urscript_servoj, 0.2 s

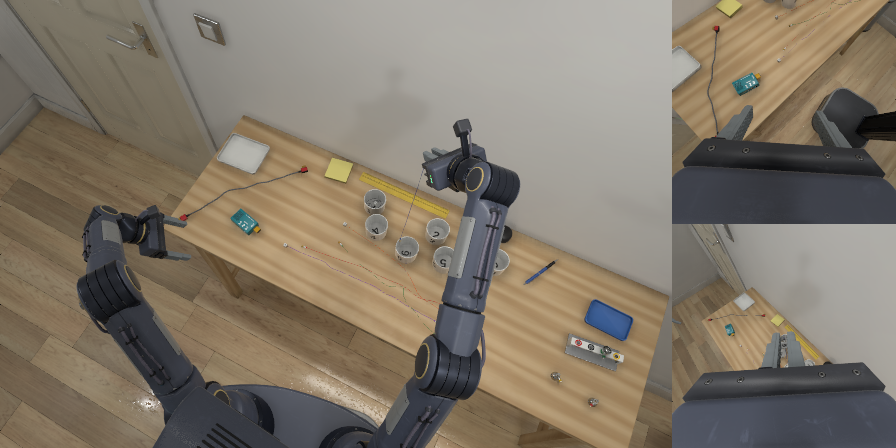R joints -13 34 -8 36 14 73 141, 663 -144 585, 57 50 -65, 66 -75 0, 9. L joints 24 29 -29 83 37 74 55, 451 440 242, 30 -53 -79, -87 -50 0, 88. Torso joints 586. Camera 60 -153 1502, 39 15 -91, 29 -96 -4
servoj([-0.2300, 0.5912, -0.1372, 0.6271, 0.2465, 1.2755, 2.4567]) # right
rq_move(234) # right
servoj([0.4217, 0.4985, -0.5005, 1.4514, 0.6525, 1.2855, 0.9652]) # left
rq_move(50) # left
set_torso([0.586])

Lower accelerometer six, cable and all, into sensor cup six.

rq_move(241) # right
